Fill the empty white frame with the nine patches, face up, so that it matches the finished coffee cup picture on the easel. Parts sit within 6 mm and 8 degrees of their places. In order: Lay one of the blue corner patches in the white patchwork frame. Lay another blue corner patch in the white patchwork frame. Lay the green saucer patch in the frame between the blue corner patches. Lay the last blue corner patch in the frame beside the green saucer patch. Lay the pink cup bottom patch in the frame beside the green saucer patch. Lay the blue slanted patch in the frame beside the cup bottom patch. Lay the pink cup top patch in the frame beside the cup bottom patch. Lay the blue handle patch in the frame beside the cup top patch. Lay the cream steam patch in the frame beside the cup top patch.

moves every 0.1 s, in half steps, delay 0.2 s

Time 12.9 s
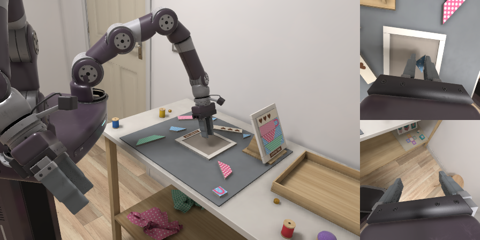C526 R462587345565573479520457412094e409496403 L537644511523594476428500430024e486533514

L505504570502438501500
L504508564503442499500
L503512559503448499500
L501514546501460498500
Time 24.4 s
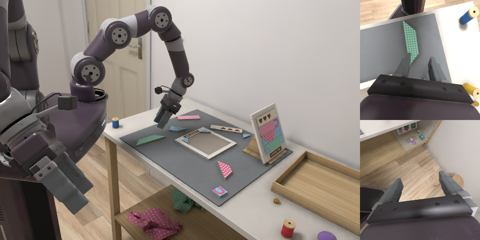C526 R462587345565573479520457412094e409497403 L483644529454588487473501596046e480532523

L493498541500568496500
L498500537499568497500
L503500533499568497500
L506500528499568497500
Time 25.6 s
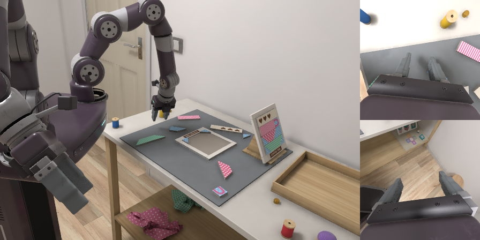C526 R462587345565573479520457412094e409497403 L484644545485591538593500536046e474525516

Re500498500 L508500469496566500500e466494483
L502498463496566500500
L499500457496566500500
L495504452494566501500
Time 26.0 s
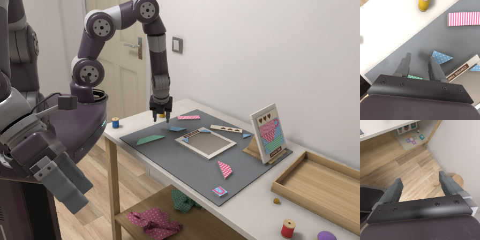C526 R462587345565573479520457412094e409497404 L487644540504592538599500488046e468524512

L490508449494564501500
L485510450496560502500
L482514453497554501500
L483516460497542501500
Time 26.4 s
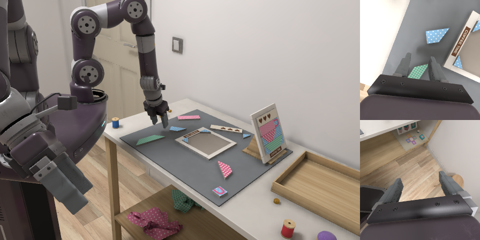C526 R462587345565573479520457412094e409497403 L486645530520594529583500444046e458524508

L487514473497528501500
L494508487497514501500
hold
hold
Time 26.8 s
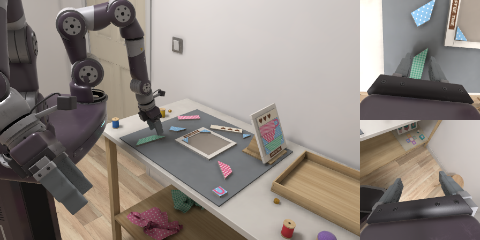C526 R462587345565573479520457412094e409497403 L482648522527594521561500421046e450527504

L500498500500500500500
hold
L500506500
L499520502e521516508
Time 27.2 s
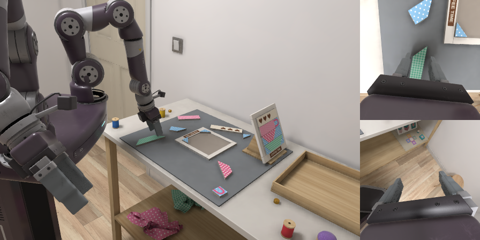C526 R462587345565573479520457412094e409497403 L482649521527594519559500419046e449528504

L499528502
L500524500
L500514500
L498506499
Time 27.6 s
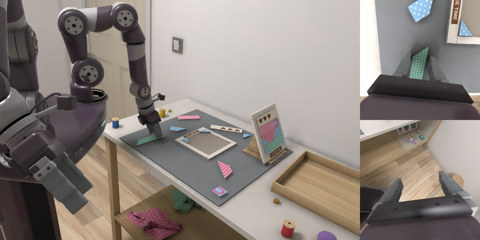C526 R462587345566573479520457412094e409497403 L482653522527594519559500419046e452530505

L500502500
hold
hold
L500500500500500500487
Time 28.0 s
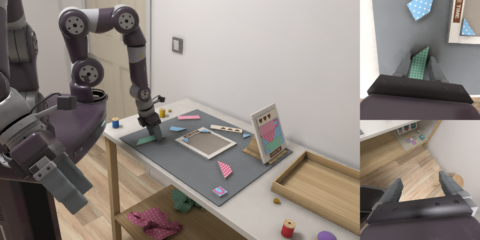C526 R462587345566573479520457412094e409497403 L482655521527594520559500419046e453532506

hold
hold
hold
L500498500500500500496
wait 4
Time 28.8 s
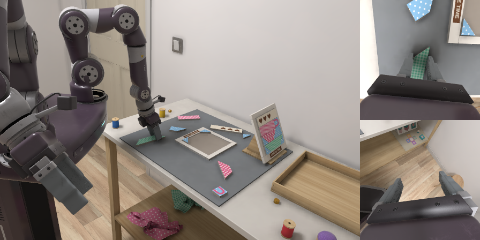C526 R462587345565573479520457412094e409497403 L482654521527594520559500419036e453532506

L499500502
hold
L502500501
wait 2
L500484500500500500504
L504470500
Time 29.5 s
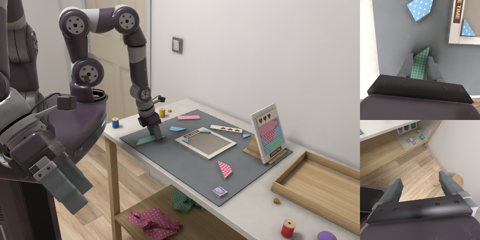C526 R462587345566573479520457412094e409497403 L482655522527594520559500419036e454533506

L526464505
L550466511500496500500
L576470515500494500500
L594474517500492500500
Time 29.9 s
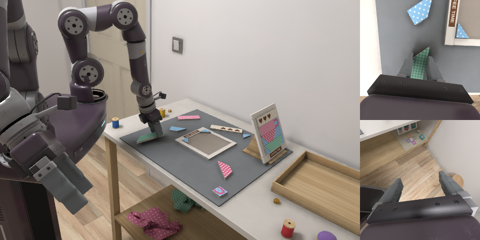C526 R462587345566573479520457412094e409497403 L485650522527594520559500419036e453528505

L602484518500492500500
L604492519501492498500
L604496519501492498500
L604500519501492498500
